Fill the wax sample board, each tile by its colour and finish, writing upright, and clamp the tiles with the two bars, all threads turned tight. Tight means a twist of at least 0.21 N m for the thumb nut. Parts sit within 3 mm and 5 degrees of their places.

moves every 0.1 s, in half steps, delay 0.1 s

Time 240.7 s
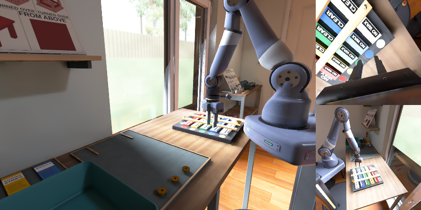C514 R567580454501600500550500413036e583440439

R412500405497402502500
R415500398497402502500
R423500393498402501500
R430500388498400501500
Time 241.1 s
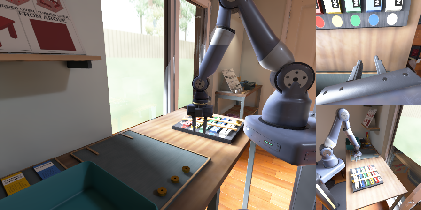C514 R547580433501600501595499470036e572441424

R438500385498402501500
R444500384498404501500
R453498387497410499500
R464500397497418499500
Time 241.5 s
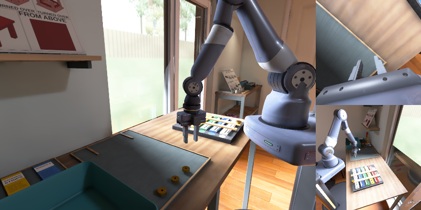C514 R532580405500600501587499550036e565444403

R475506414498432501500
R480514425498440501500
R487524444497456499500
R490530459497468499500
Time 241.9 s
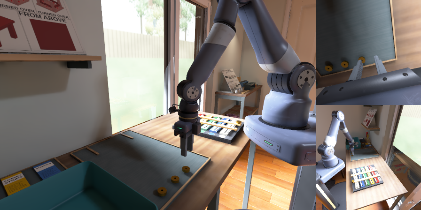C514 R527582388500600501556499583036e563446394

R494526476498480501500
R499518487498490501500
R500510496
R500504500500498500500
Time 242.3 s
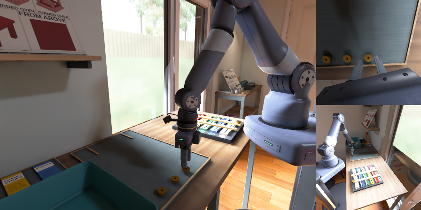C514 R526587382500600500541500591036e559451390

hold
R503500501
hold
hold
hold
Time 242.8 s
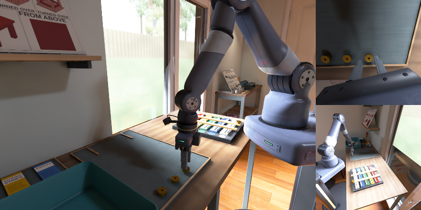C514 R526588381500600500541500591036e558452389

hold
hold
R502498503
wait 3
R502508503
R503518505
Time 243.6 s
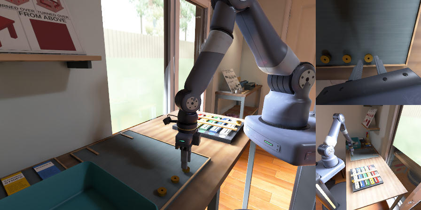C514 R526588382500600500541500591036e558451389

R502524503
R501522502
R503516501
R501508502
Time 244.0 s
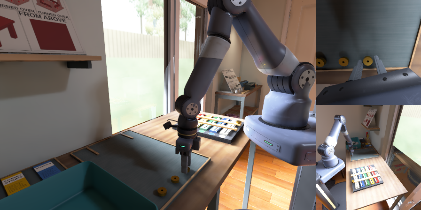C514 R526593382501600500541500591036e555455389

R501504502
hold
hold
R501498502500502500479
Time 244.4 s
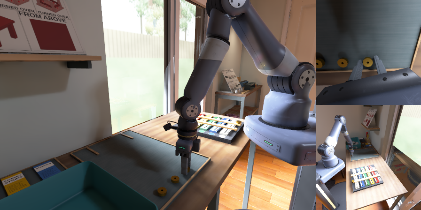C514 R526594382500600500541500591036e554456389

hold
hold
hold
hold
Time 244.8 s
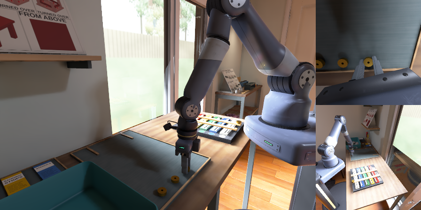C514 R526594382500600500541500591026e554456389

hold
R503490501500498500490
R502478503
R505458518498492501500
R509444539498484501500
R517444570500470500500
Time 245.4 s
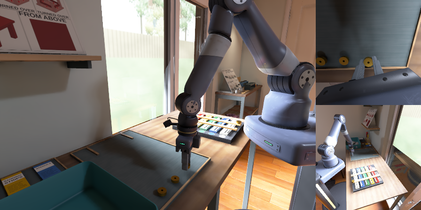C514 R526590384500600500538500592025e557452391

R522452596502458499500
R526468614502450499500
R528484620500446500500
R528494627500444500500
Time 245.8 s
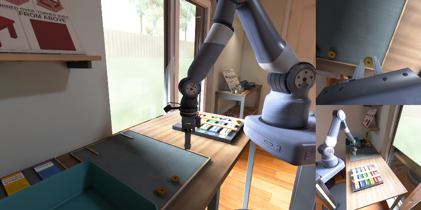C514 R530580403500600500511500599025e565443404

R529498629502442499500
R530500631502442499500
R529500629503442501500
R529500629503442501500
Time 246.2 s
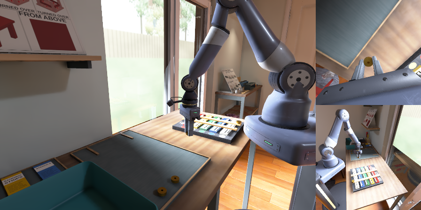C514 R536579430500600499468501595025e569442421

R529500629502442499500
R527500630502442499500
R528500627500444500500
R529500629500444500500
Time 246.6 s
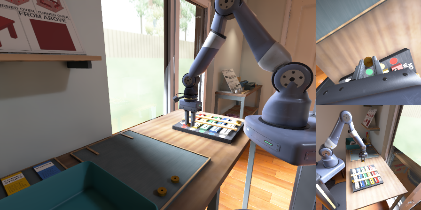C514 R542579458500600500431500573025e574444437

R527500626503444501500
R527500630503442501500
R528500627502442499500
R526500621502446499500
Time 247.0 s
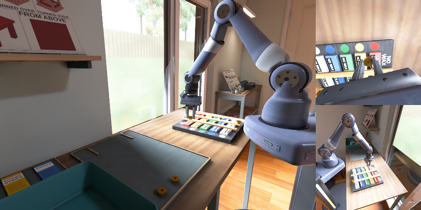C514 R548579486500600500407500537025e580449452

R524498618500448500500
R524498606500452500500
R519500588503460501500
R515500571503468501500
